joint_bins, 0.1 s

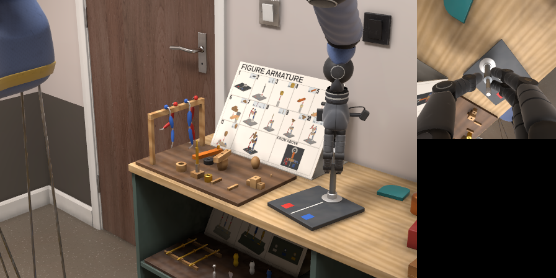R joints 75 56 -102 79 -64 -4 -92, 767 -548 118, 0 0 -100, -90 -44 0, 15, tips 0 -20 176, 15 18 178, -15 18 178. Torso joints 920. Base. Camera -769 -1289 825, 75 56 -35, 60 -80 -1

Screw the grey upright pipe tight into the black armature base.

132 127 122 129 131 130 91 26 128 128 128 128 128 128 128 128 128 128 128 128 128
